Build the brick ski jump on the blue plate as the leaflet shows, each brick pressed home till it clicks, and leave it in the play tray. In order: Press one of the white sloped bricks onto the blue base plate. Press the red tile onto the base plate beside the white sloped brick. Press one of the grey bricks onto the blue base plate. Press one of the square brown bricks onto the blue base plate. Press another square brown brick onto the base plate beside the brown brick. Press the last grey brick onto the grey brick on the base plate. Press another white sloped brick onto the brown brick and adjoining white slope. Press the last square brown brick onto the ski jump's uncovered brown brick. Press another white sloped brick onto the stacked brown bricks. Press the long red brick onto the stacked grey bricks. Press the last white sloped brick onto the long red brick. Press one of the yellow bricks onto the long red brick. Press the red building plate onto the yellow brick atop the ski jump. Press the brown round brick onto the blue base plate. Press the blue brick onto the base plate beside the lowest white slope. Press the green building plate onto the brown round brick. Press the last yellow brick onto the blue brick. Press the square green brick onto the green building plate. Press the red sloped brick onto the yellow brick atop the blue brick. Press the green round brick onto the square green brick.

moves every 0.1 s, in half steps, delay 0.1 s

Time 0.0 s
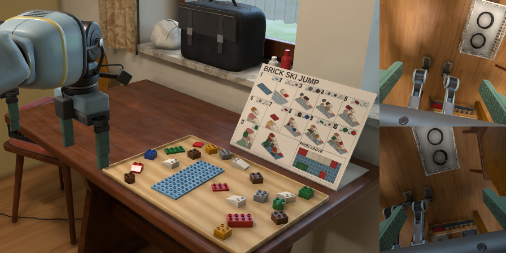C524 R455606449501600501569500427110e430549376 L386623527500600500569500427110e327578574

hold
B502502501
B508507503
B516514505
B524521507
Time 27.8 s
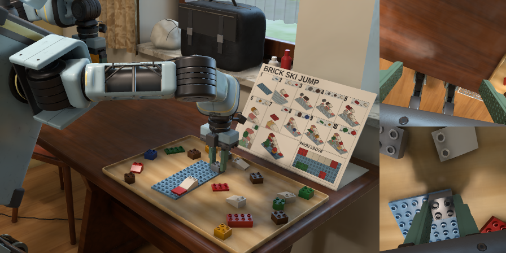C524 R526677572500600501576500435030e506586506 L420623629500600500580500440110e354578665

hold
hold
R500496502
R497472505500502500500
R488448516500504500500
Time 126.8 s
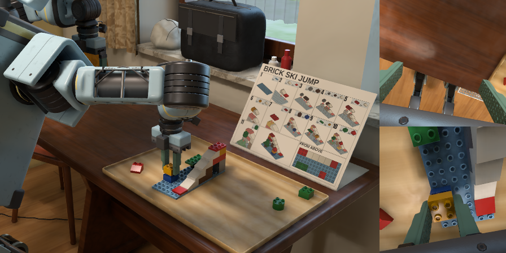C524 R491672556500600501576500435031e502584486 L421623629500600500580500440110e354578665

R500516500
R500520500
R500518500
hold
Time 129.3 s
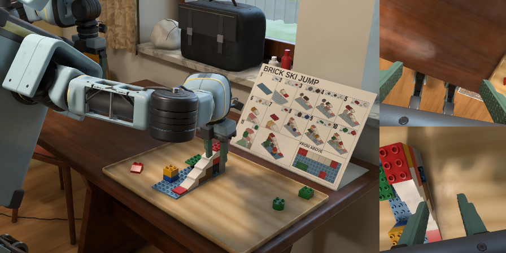C524 R527659550510599513576501435042e495594471 L421623629500600500580500440110e354578665

R633526477509500488500e518474529
R633526477509500488500e523472544
R632526479510500490500e525474559
R632524479510500490500
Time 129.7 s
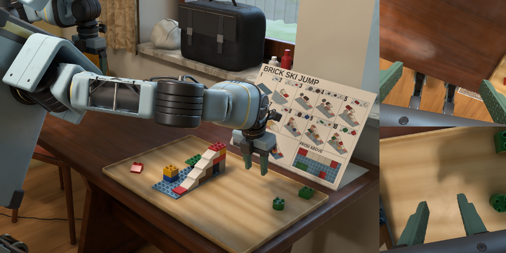C524 R555665545516597520576501435042e499589477 L420623629500600500580500440110e354578665

R619520480510500490500
R600518484509500490500
R575514488506502491500
R551510493
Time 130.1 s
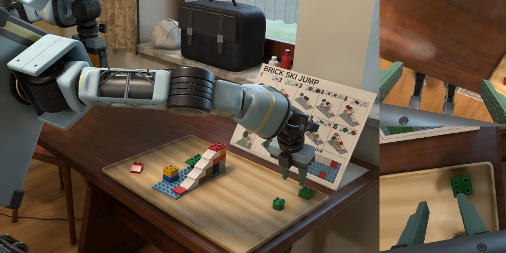C524 R580669541522594528576501436042e504589493 L421623629500600500580500440110e354578665

R528504496501500496500
hold
hold
hold
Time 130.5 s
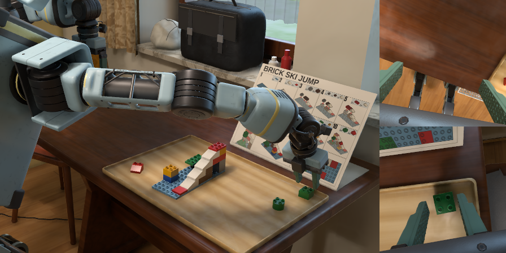C524 R587670539524593529576500435042e506593499 L421623629500600500580500440110e354578665

R501518502
R503534503
R503536503
R502530500
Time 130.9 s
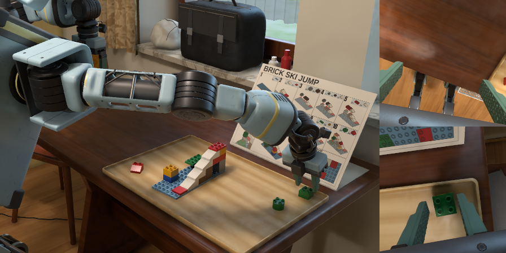C524 R588674540525593529576500435042e506595501 L420623629500600500580500440110e354578665

R500518500
R500508500
hold
R500502500
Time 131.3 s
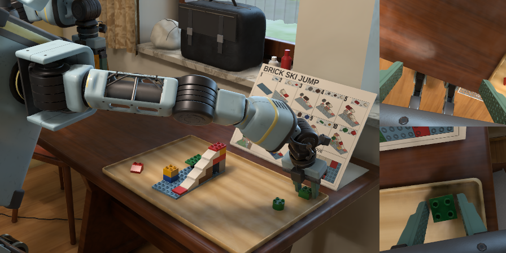C524 R588678540525592529576500435042e506598503 L421623629500600500580500440110e354578665

R500502498500500500460
R500500500500500500460
R500500500500500500468
hold
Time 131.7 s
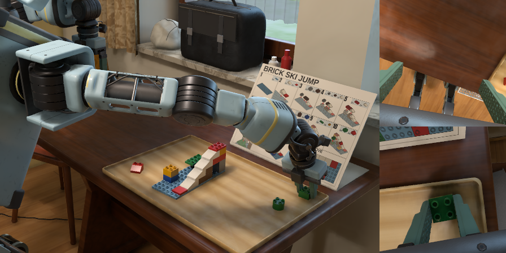C524 R588679540525592529576500435031e506598503 L421623629500600500580500440110e354578665

hold
hold
R500472500
R495444503
R471434512e490458444
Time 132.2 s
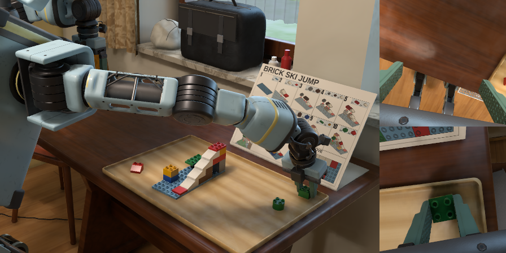C524 R588676540525592529576500435031e506596502 L421623629500600500580500440110e354578665

R447434525
R428444535
R408458544
R396470550
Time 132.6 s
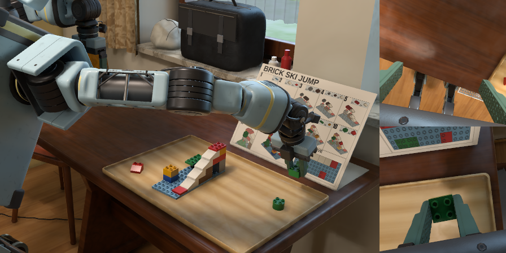C524 R578662545525592529576500435031e503588488 L420623629500600500580500440110e354578665

R393474553
R392478551
R392478549
R392478551
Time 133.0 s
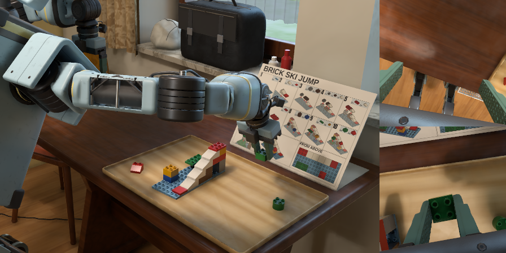C524 R555656556525592529576500435031e499588478 L420623629500600500580500440110e354578665

R394478551
R394478551
R392482551
R394498549
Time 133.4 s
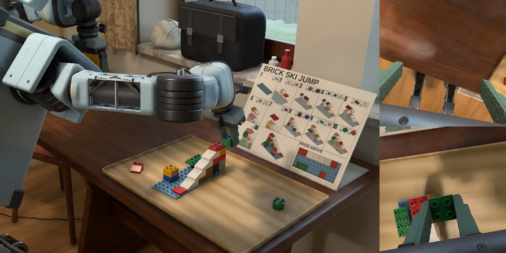C524 R534652566525592529576500435031e499586478 L420623629500600500580500440110e354578665

R401522545
R429550533
R465570519e514502544
R488570506
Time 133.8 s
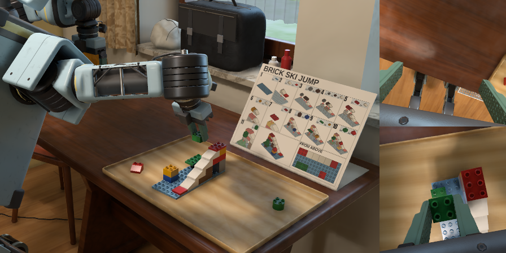C524 R511655577525593529576500435031e502579488 L420623629500600500580500440110e354578665

R498554500
R500532498
R502516500
hold
